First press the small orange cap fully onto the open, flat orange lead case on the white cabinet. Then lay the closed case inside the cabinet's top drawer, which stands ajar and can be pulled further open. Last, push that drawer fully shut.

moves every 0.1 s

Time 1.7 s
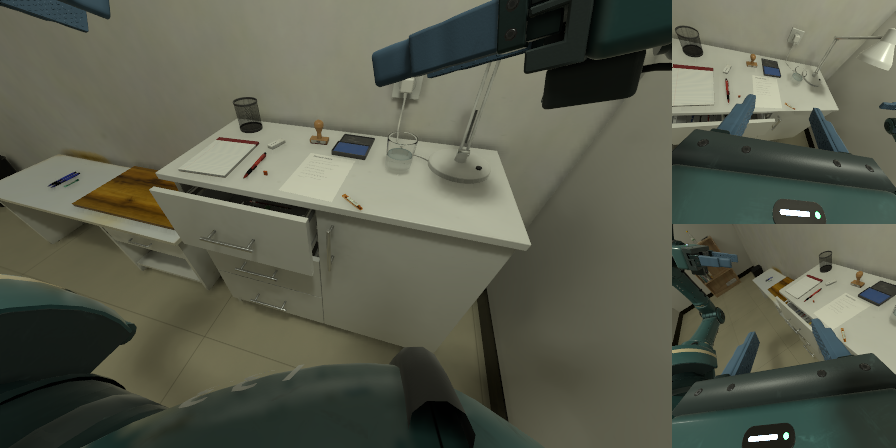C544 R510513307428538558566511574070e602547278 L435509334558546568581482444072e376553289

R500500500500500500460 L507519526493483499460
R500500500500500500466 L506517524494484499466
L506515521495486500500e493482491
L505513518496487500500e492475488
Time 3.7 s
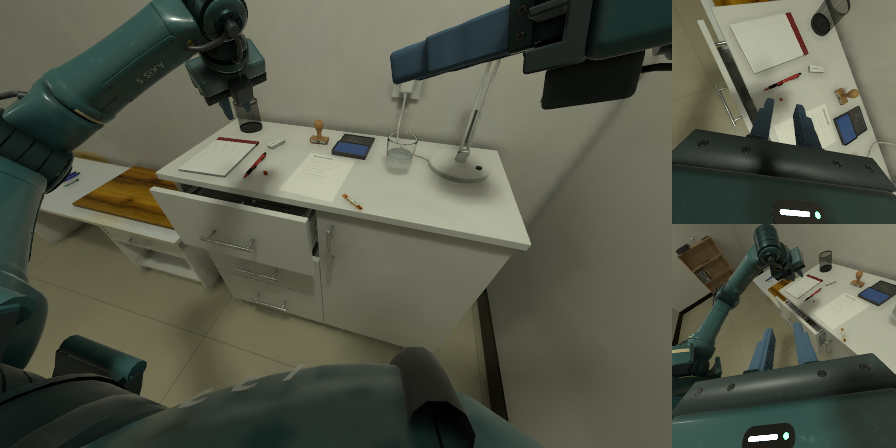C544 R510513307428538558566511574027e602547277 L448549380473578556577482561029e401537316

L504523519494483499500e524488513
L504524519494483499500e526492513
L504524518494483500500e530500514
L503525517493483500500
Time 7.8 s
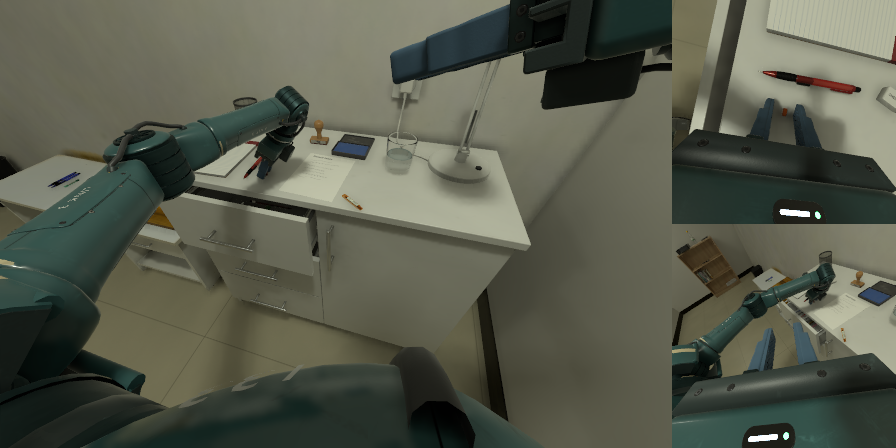C544 R510513307428538558566511574027e602547278 L447596397452586515529500596029e431548327

L500502500500500499472
L500501500
L500500501
L500500501500500500500
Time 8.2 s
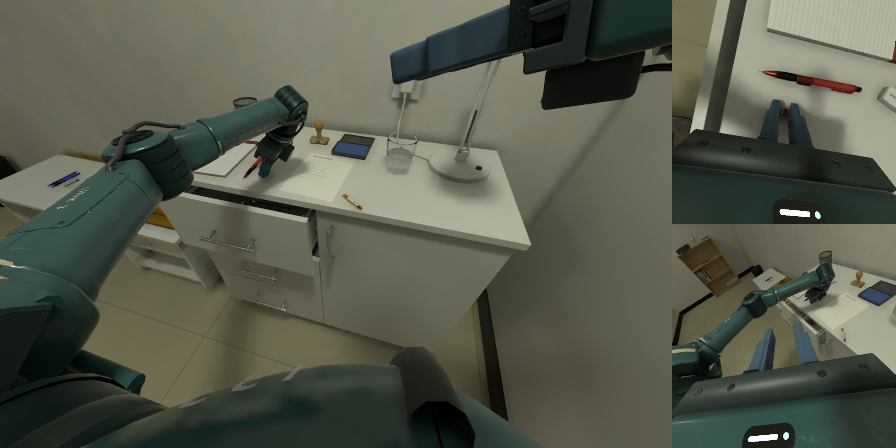C544 R510513307428538558566511574027e602547277 L447596397452587515529500596009e430548327

hold
L500498500
L501490497
L503479494500501500500
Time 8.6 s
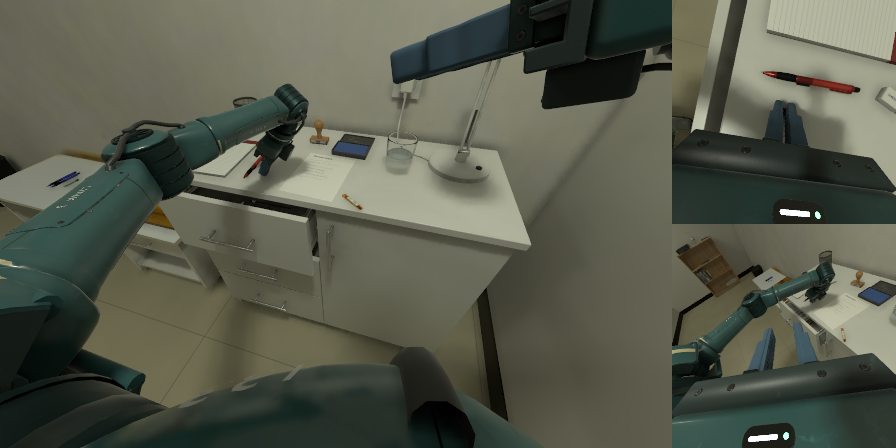C544 R510513307428538558566511574027e602547277 L447595397452587515529500596005e430548327

L505472487499504502500
L507471481497507504500
L508475478496511507500
L508479479496514508500e489488498
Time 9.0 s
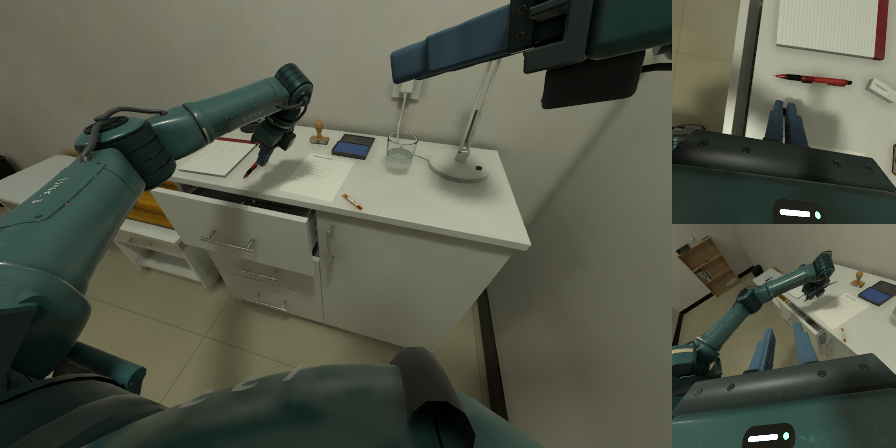C544 R510513307428538558566511574027e602547277 L450583390449584518539504592005e425543326

Re500499500 L508483479495515509500e490485498
L507485479495515509500e491482497
L508486478495515509500e493481497
L509485478495515508500e494481497
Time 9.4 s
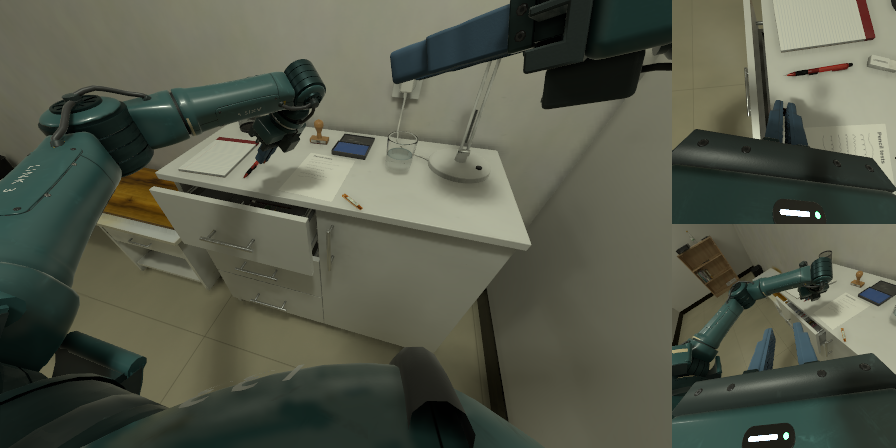C544 R510513307428538558566511574027e602547277 L453576381443578525557516580005e421536325

L510487478495515508500e496482497
L510487477495515509500e498481497
L509488477495515509500e498479496
L510488478495515508500e500478496
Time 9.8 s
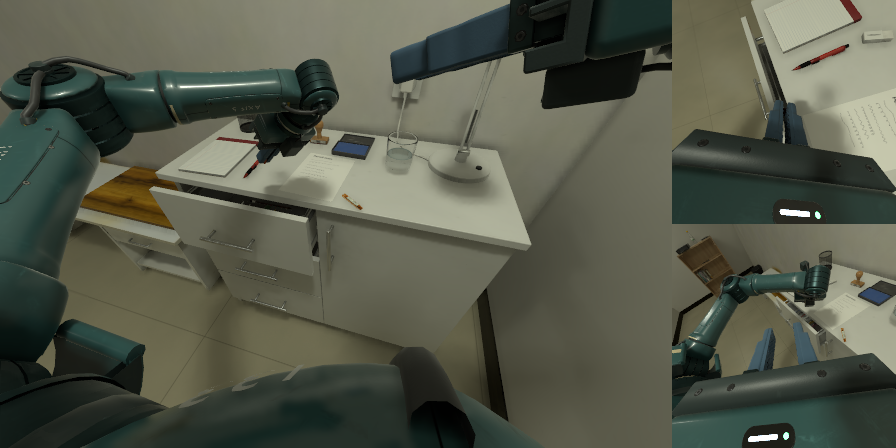C544 R510513307428538558566511574027e602547277 L457571372440573533569528566005e420528323

L510489477495515508500e502479496
L511489477495516509500e502478495
L511489477496515509500e503479495
L511490477496515508500e504481495
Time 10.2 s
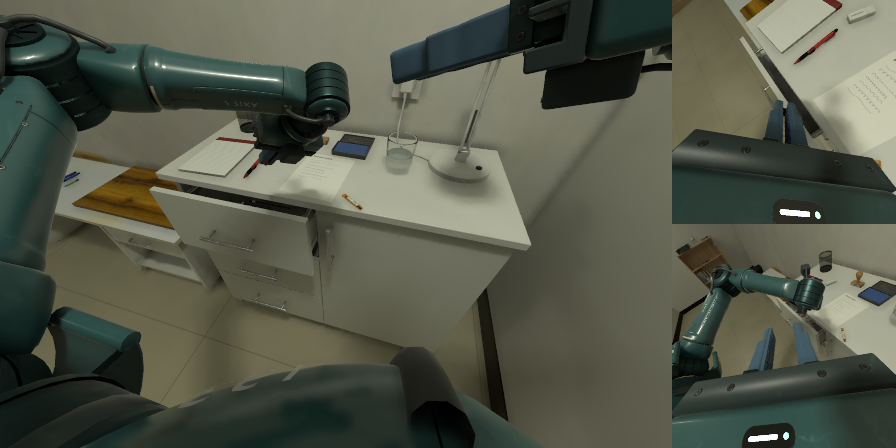C544 R510513307428538558566511574027e602547277 L461566362439567542578541547005e421518321

L510490476495515508500e505481495
L510490476495515509500e506479494
L511491476496515509500e509477493
L512492476496515508500e510476491
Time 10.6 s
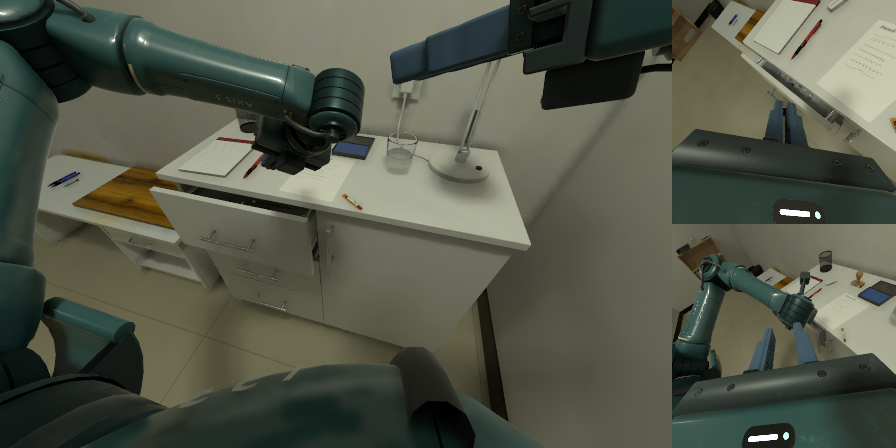C544 R510513307428538558566511574027e602547277 L465562352441562552580554526005e423510319

L511491477495515508500e510475490
L511491476495516509500e511474489
L512491476495516509500e512474487
L512492476496515508500e513475486
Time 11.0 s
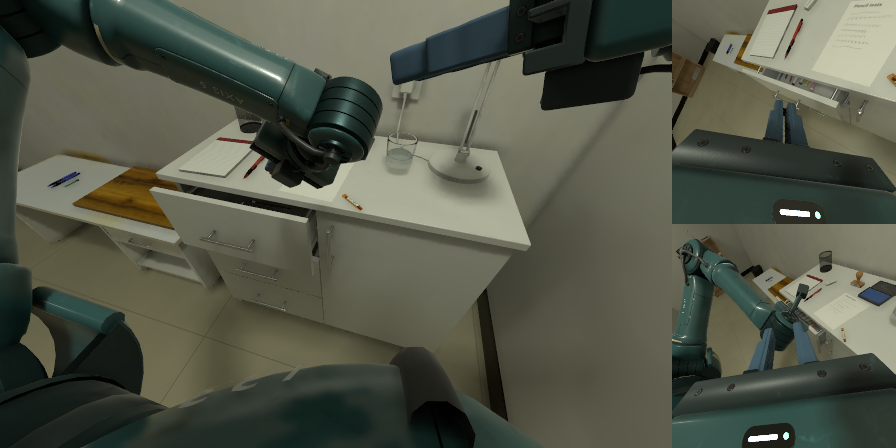C544 R510514307428538558566511574027e602547277 L470558341447558562575566501005e428499314

L512492476496515508500e513475484
L512492475495515508500e513475483
L512493475495516509500e513476481
L512493475496516509500e513476479
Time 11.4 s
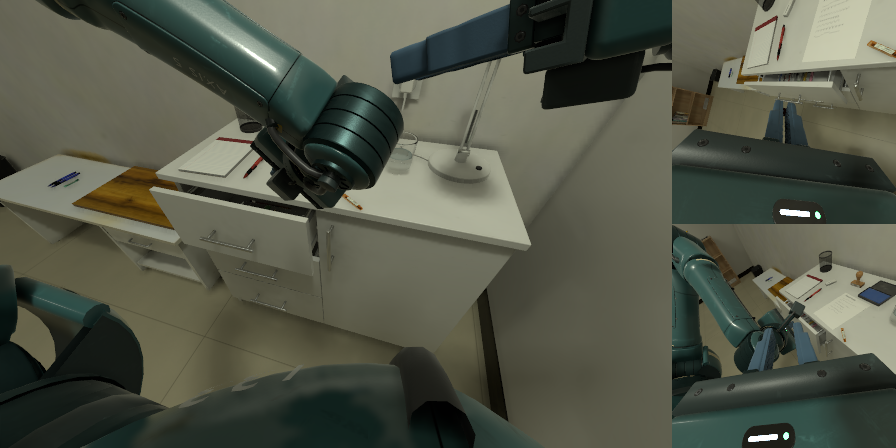C544 R510513307428538558566511574027e602547277 L475555330455556569563575480005e434488307

L512493476496515508500e513477478
L512493476495515508500e511479478
L511494477496514507500e509485483
L510496480497512506500
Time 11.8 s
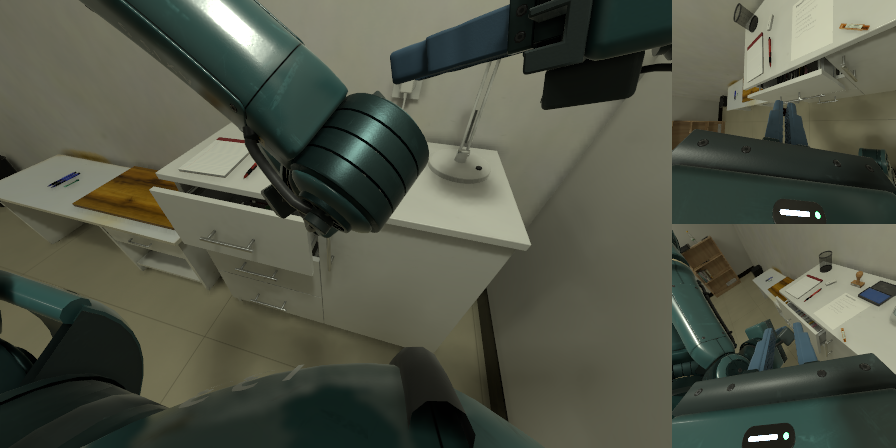C544 R510513307428538558566511574027e602547277 L479552321463555575549580465005e439480298

L508497485497509505500
L505497490498506504500
L502499495499503502500
hold
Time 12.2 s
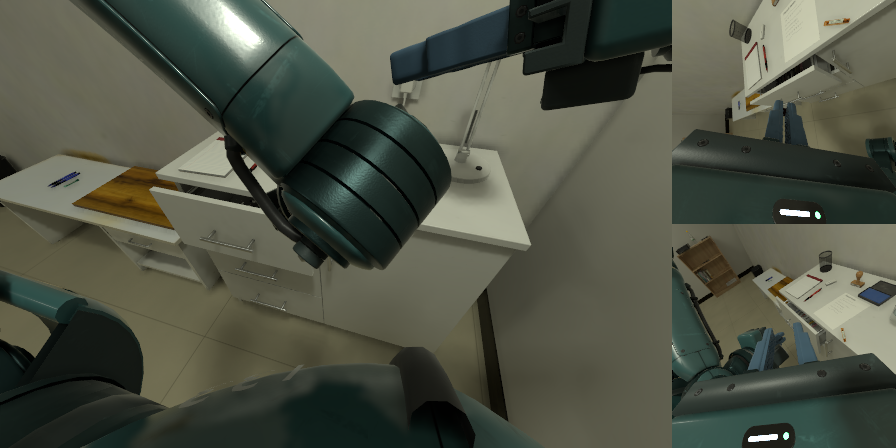C544 R510514307428538558566511574027e602547277 L482551315468556577539582457005e440478296

hold
hold
R499507508499500498500
R499515518497501496500
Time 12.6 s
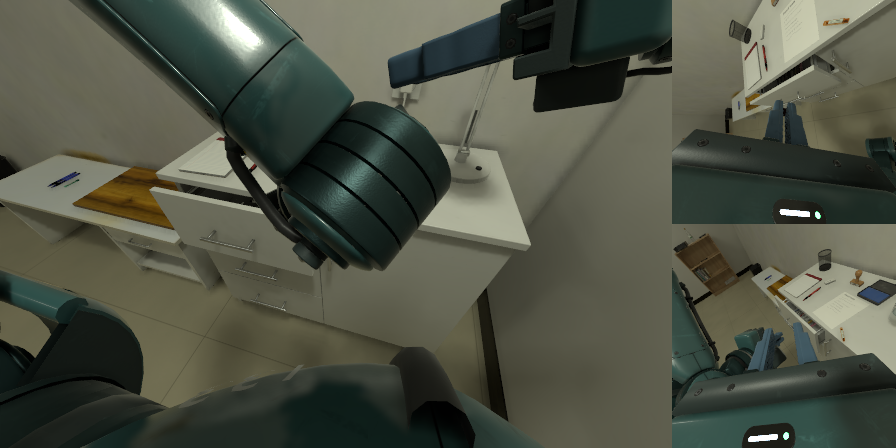C544 R510515308429539558566511574027e602547278 L482551315468556577539581457005e440478297

R498524530495501494500
R498531537494502492500
R497535540493502491500
R497535539494502491500
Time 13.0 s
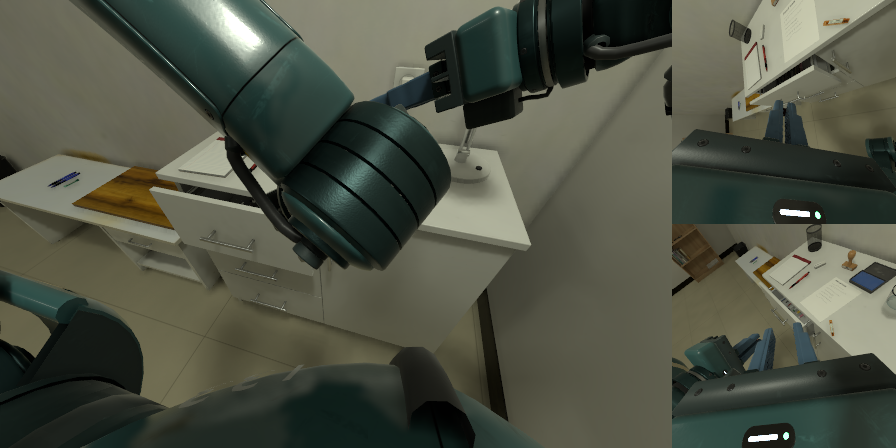C544 R509527322435551556569510572027e598550280 L482551315468556577539581457005e440478296

R497536538494502491500
R498537539493503491500
R497537538493503490500
R497537537494502490500
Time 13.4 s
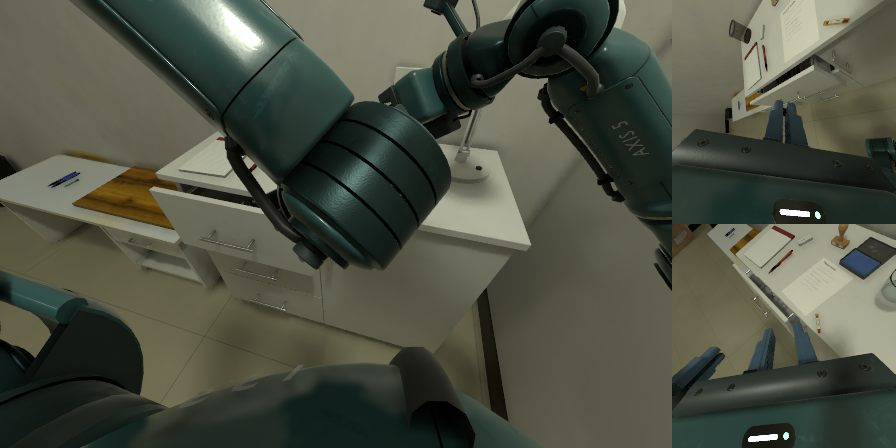C544 R508542339444565552572508569027e592551283 L482551315468556577539581457005e440478296

R497537536494502491500
R497539536494502491500
R496539534494502491500
R495540533494503491500
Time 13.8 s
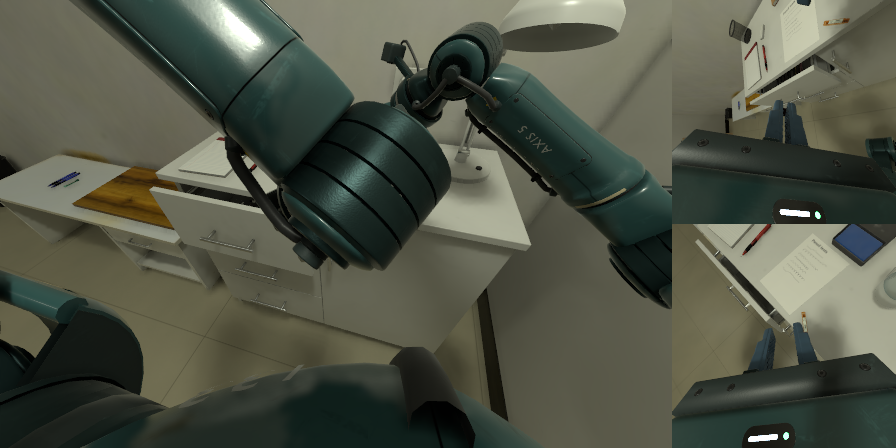C544 R506561356456578545575504566027e584552288 L482551315468556577539581457005e440478296

R495541531494503491500
R495541528494502491500
R494539524495502493500
R494535520497501495500
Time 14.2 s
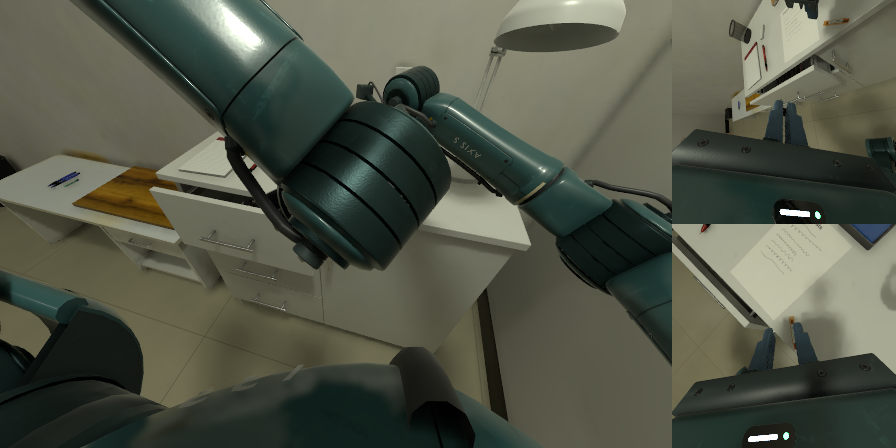C544 R504579367467586539577501564027e572552292 L482551315468556577539581457005e441478296

R495527514
R496519508
R497510503
hold
